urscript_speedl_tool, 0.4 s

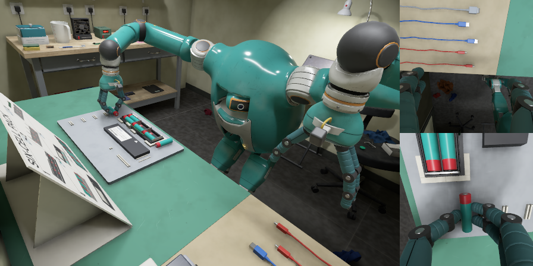R -312 467 886, -3 100 -3, -72 -5 -69, 13, tips 0 -16 145, 12 15 147, -12 15 147. L 240 287 347, 0 100 0, -69 0 72, 126, tips 0 75 145, 12 -74 147, -12 -74 147. Base. Camera 1324, 5 52 85, 99 -10 0

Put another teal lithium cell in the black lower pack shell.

speedl(in_tool([0.048, -0.010, -0.063, 0.07, 0.02, -0.91]), a=5) # right
rq_move(255) # right
set_thumb([0.000, 0.000, 0.000]) # right
set_index([0.000, 0.000, 0.000]) # right
set_middle([0.000, 0.000, 0.000]) # right
speedl(in_tool([0.000, 0.000, 0.000, 0.00, 0.00, 0.00]), a=5) # left
rq_move(0) # left
set_thumb([0.000, 0.000, 0.000]) # left
set_index([0.000, 0.000, 0.000]) # left
set_middle([0.000, 0.000, 0.000]) # left
set_base([0.000, 0.000, 0.000])
